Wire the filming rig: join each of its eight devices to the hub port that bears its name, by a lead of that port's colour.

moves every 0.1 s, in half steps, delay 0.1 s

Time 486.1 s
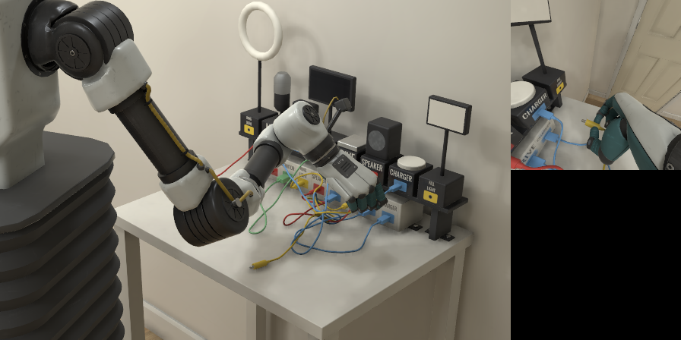C524 R558676607532590530567500426001t519534606i519555608m507545563r490543555l478542551e483647544

R513496495500498498500
R531498492500496498500
R545498489500496500500
R551498488502496500500
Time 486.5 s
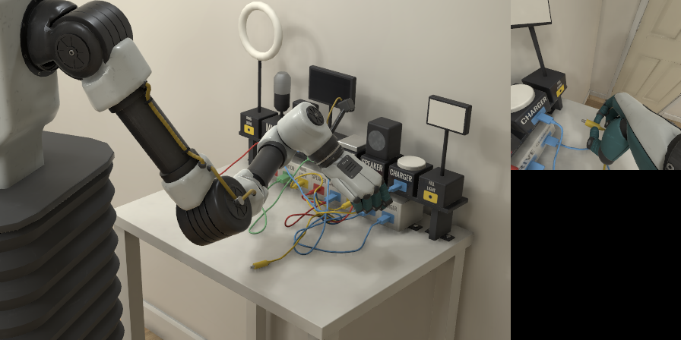C524 R561677606533590530568500427001t519534606i519555608m507545563r490543555l478542551e485646543

R554496485502494498500
R552498487
R548498496500496498500
R544498507502496498500
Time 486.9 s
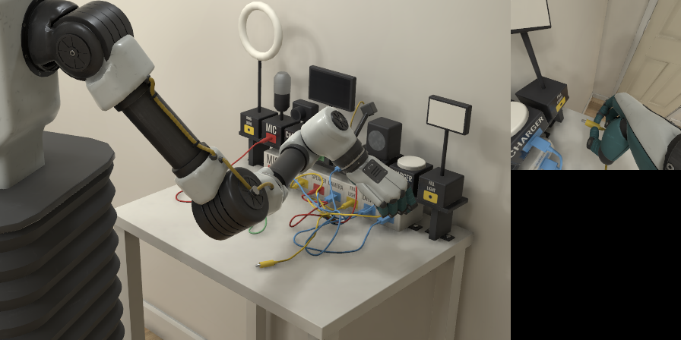C524 R573677603532589532571500429001t519534606i519555608m507545563r490543555l478542551e491641541

R534498517
R527500523
R519500525
R516498519
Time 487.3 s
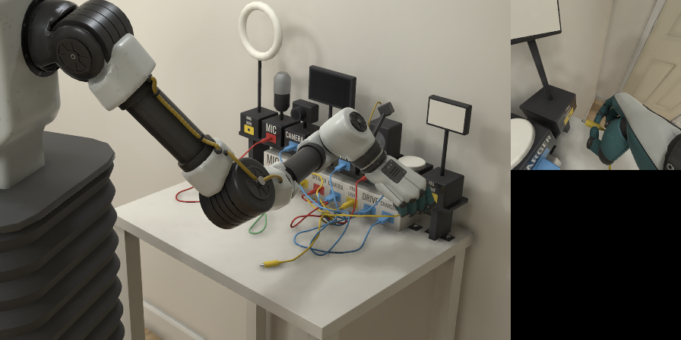C524 R581678606532589533572500431001t519534606i519555608m507545563r490543555l478542551e493640547

R508496511
hold
hold
hold
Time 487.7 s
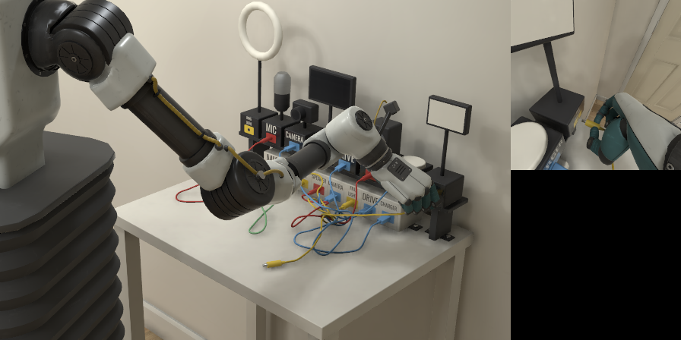C524 R583678609532589533572500430001t519534606i519555608m507545563r490543555l478542551e493639552

hold
R503494504
R506494509
R506496509
R503496505
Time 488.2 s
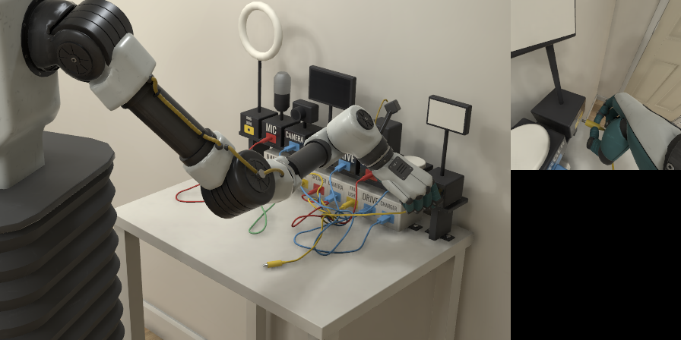C524 R584677610532589533572500430001t519534606i519555608m507545563r490543555l478542551e493639554

R503494505
R503492505
Rt500505497
Rt501506497i502491495
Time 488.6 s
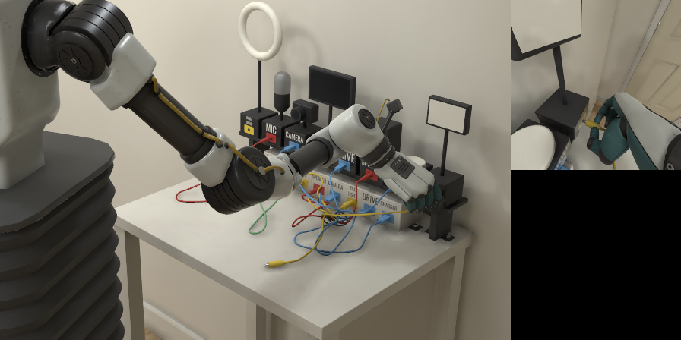C524 R585677611532589533572500430001t518534606i519555608m507545563r490543555l478542551e494639556

Rt501508496i502490494
Rt501509495i502489493
R501494504t501513492i503485490r500500501
R502492508t503521486i505479483l500500501
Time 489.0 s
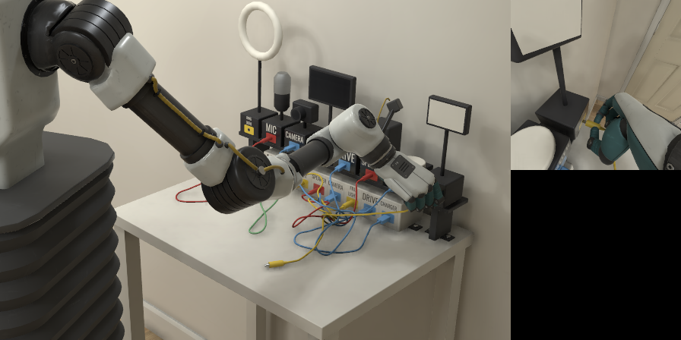C524 R585677611532589533572500430001t518534606i519555608m507545563r490543555l478542551e494638556

R500490512t503523484i504476480
R503490514t504525483i505475479
R505492515t504524484r500500499
R506492517i506474479l501500499
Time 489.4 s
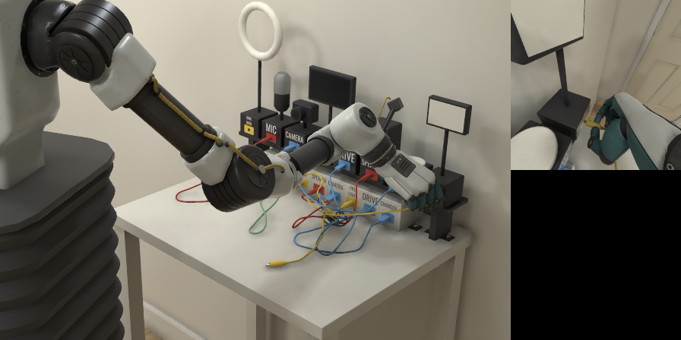C524 R586677612532589532572500430000t517535606i519555609m507545563r490543557l478542551e494638557

R508490519
hold
hold
hold
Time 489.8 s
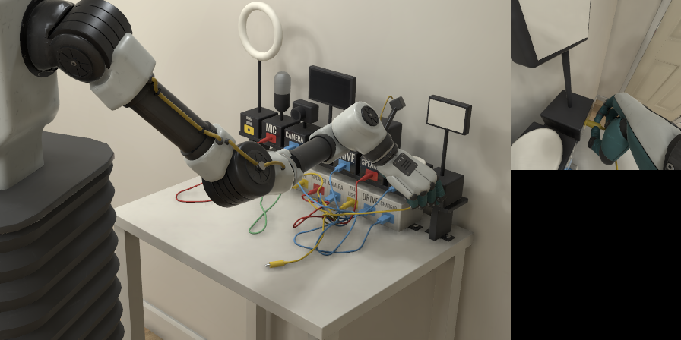C524 R587677613532589532571500430000t517535606i518555609m507545563r490543556l478542551e494638560

R501490514
hold
R503490516
hold
R505490515
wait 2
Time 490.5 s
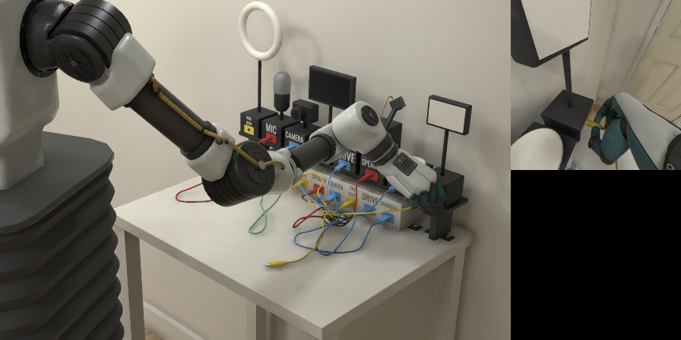C524 R587677613532589532571500430000t517536606i518556609m507545563r490543556l478542551e494637560

R502492508500500500500t502513493i503485490
R498494502t500499500i500499500
R498496500t500498500i500502500
R498494500t500496500i499504500
R491486496t500491500i499511499m500499503r500499502l500499501
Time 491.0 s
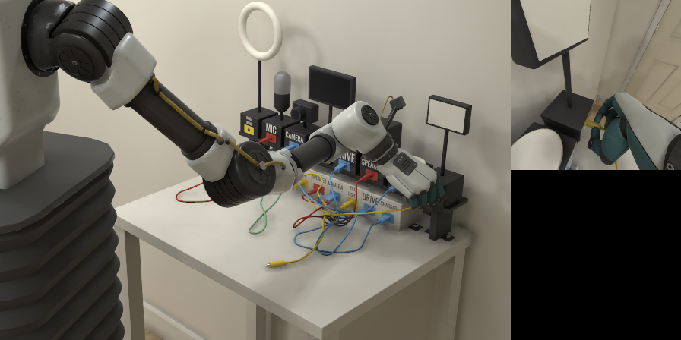C524 R587677613532589532571500430001t517534606i518557610m507545563r490543556l478542551e494637560

R483478487t500491501i499511498m500500506r500497503l500498505
R469478470t500497500i499507498m500500506r500498506l500499504
R459480459502498498500t501501500i500501499m500500506r500499504l501498504
R450484465502488498500i500498500m500499505r500500503l501499504
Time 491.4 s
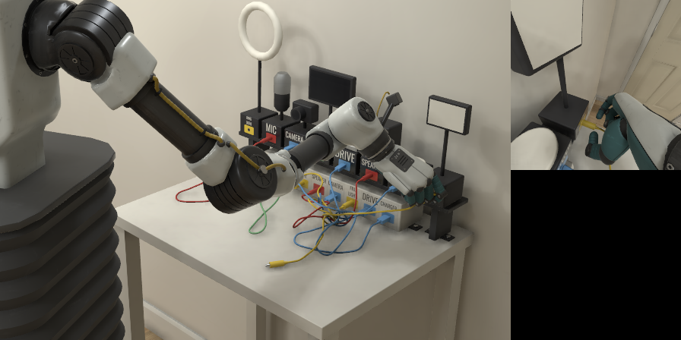C524 R584674610532589532571499430015t517526607i517568608m507544568r490540559l478540554e494638553

R447486478500476500500m500499504r500500502l501499504
R453492498500468502500m500500503r500500502
R462496512498464502500r500500502
R467498519498464502500r500500502l500500501
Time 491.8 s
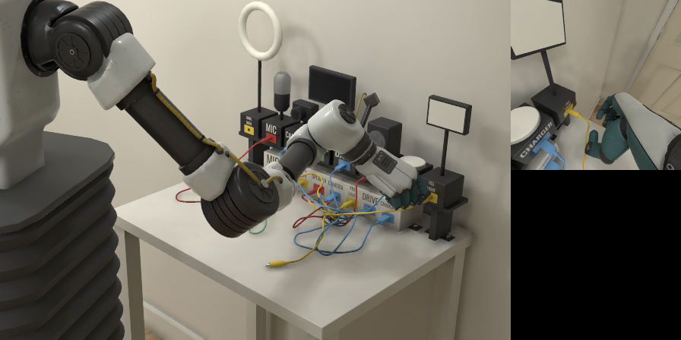C524 R573672605528589537581499441012t517528606i517566608m507543573r490540563l479539558e495638535

R468496521498462500500r500500502
R467496519498462500500r500500502
R467498519498462502500
R467496519498464502500
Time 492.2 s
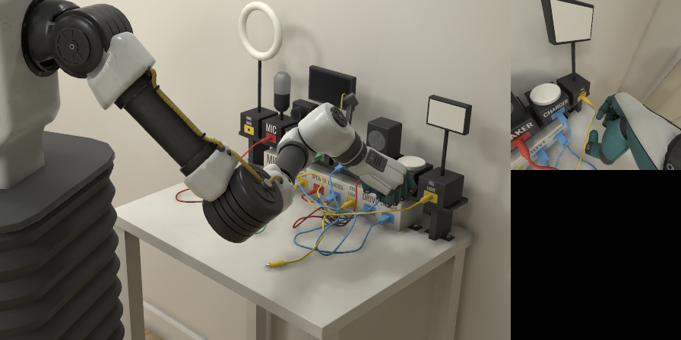C524 R566672610516589542594499465012t518528606i517566608m507544574r490540565l479539559e496634526

R465496519498464500500
R465496519498462500500
R467498519498462500500
R469498519498462500500
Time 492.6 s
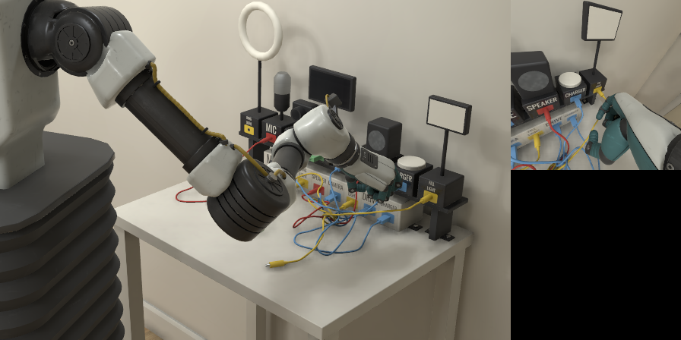C524 R559672614504590543600500492012t518528606i517566608m507544574r490540566l479539559e499629520

R468496521500464500500
R468496521500464500500
R467498519498464500500
R467498519498462498500
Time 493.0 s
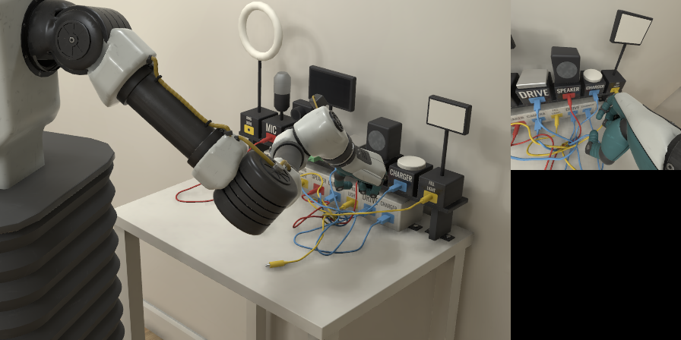C524 R552672618492591542598500519012t518528606i517566608m507544574r490540566l479539559e501625517

R468496521498462498500
R468498521498464500500
R468496521498464500500
R466496521500462498500
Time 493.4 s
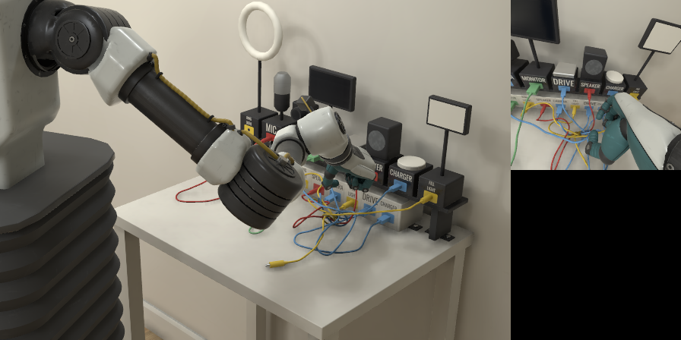C524 R545672622482591536589500545012t518528606i517566608m507544574r490540566l479539559e503623517

R467496519500462498500
R467498517498464500500
R468500513498464500500
R468504504500464498500
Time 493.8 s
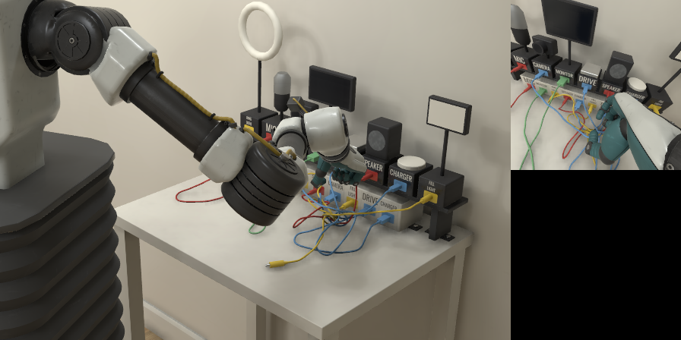C524 R538672625473592529574500568012t518528606i517566608m507544574r490540566l479539559e504622518

R472508493500464498500
R474512483500466500500
R476514472498466500500
R478518464498466500500
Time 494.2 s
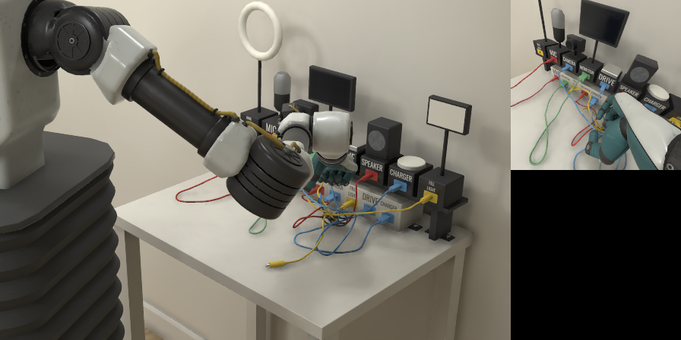C524 R531674624467592521554500584012t518528606i517566608m507544574r490540566l479539559e506619518

R479522459500468500500
R479522457500468502500
R479522457500468502500
R479522457500468500500
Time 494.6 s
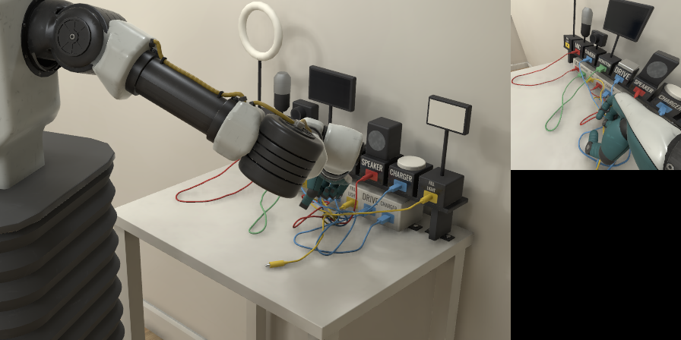C524 R527679615463592512532500595012t518528606i517566608m507544574r490540566l479539559e510609515

R477522458500468500500
R477520458498466500500
R479520457498466502500
R479520457500468502500
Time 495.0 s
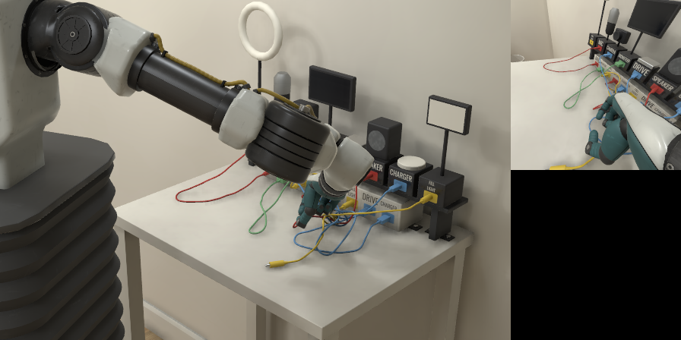C524 R523685605461592503509500600012t518528606i517566608m507544574r490540566l479539559e512604515

R477520458500468500500
R477520458500468500500
R480520461500470500500
R483516469498476500500
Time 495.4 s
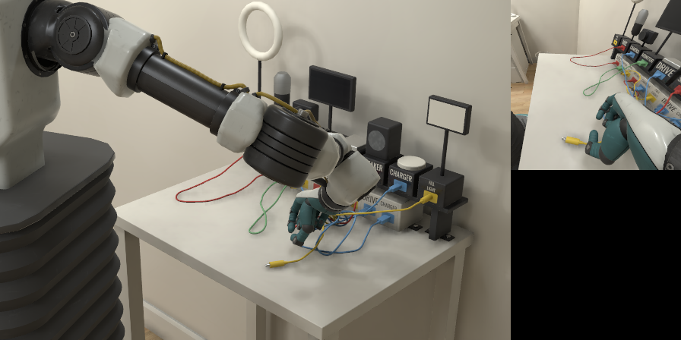C524 R519690596460592494485500599012t518528606i517566608m507544574r490540566l479539559e511606514

R487510476498482500500
R491504487500488500500
hold
hold
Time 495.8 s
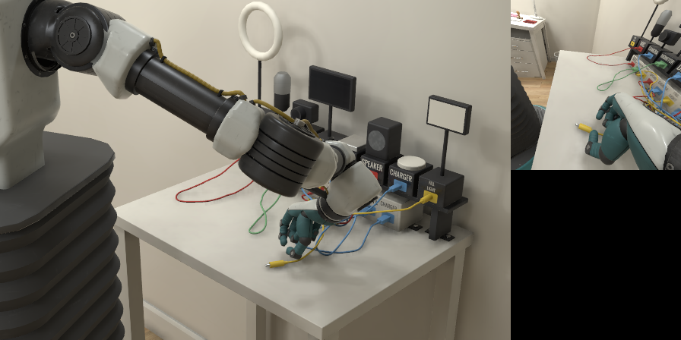C524 R516693590461592489471500596012t518528606i517566608m507544574r490540566l479539559e509609514

hold
hold
R500498500
hold
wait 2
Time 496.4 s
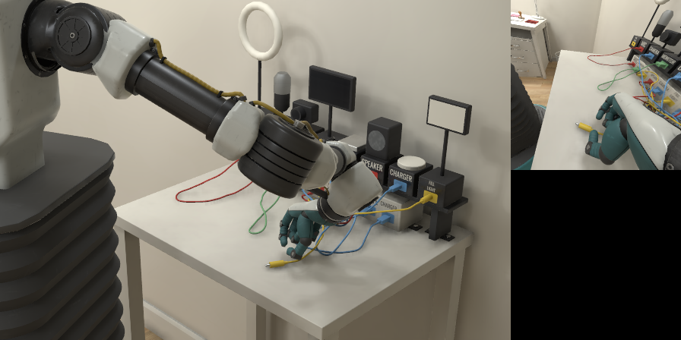C524 R517693590461592488471500596012t518528606i517566608m507544574r490540566l479539559e509609514

R487512499
R478526494498502500500
R481530496
R489526498500500500500
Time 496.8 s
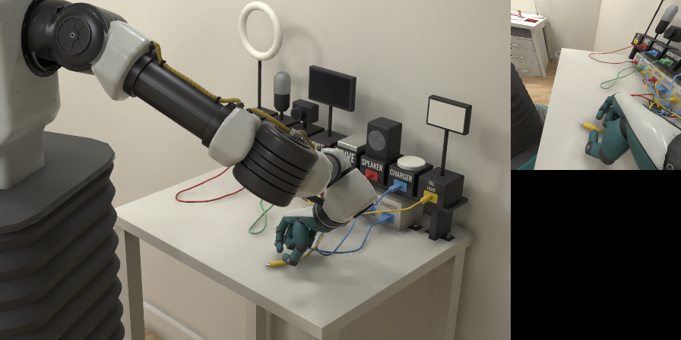C524 R514697589461591488472501596012t518528606i517566608m507544574r490540566l479539559e508612514

R494524499
R496520501
R498510502
hold
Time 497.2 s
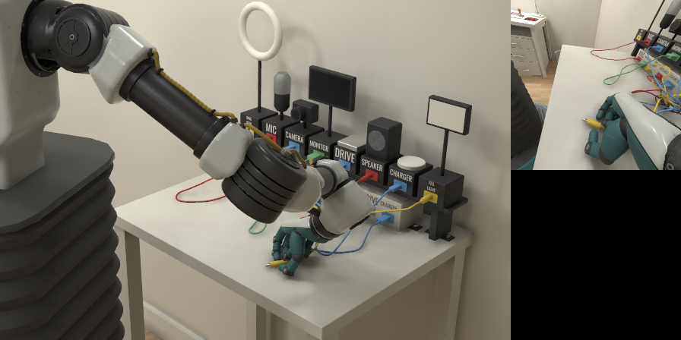C524 R513701589461591488471500596012t518528606i518565607m507544574r490540566l479539559e504619514

hold
Rt499505501i500496501
hold
hold
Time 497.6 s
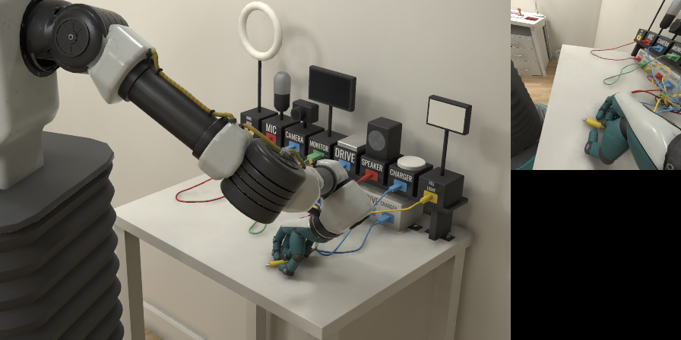C524 R513701589461591488471500596010t519529606i518564607m507544574r490540566l479539559e504619514

Rt499503500i501495500
hold
Rt499498500i501496500
Rt499496501i500496501
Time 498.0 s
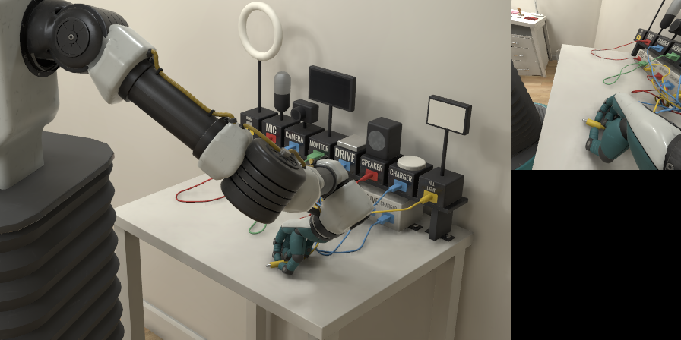C524 R513701589461591488471500596004t519533606i519559607m507544574r490540566l479539559e504619514

Ri500496501
Rt499497501i500496501
Ri500496501
Rt499502499i500499499
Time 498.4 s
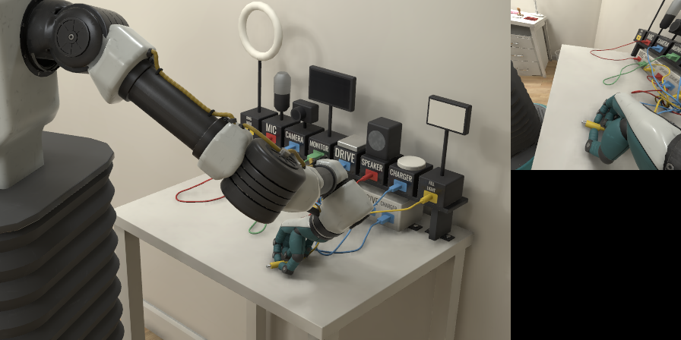C524 R513701590461591488471500596004t519530606i519555607m507544574r490540566l479539559e504619514

Rt499508497i501494496m500500498r500500498l500501498
Rt500514495i502490494m500500497r500500497l501500497
R498502498t500513495i502489494
R498496500t500513494i502488493m500500497r500500497l501501498
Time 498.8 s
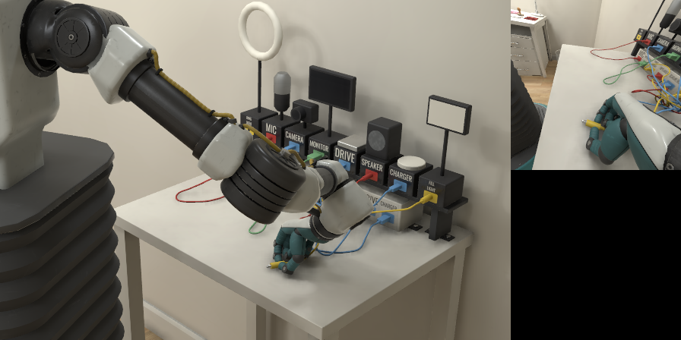C524 R513702589461591488471500596001t519533606i519555607m507544572r490540564l479539557e504619514

R498484500i502487493m500500497r500500497l501500498
R501468504500502500500t501513493i502486492m500500497l500500498
R508452509500504500500t501510495i501489495m500500497r500500497l500500498
R519446521500510500500t500506497i501493497m500500497l500500498
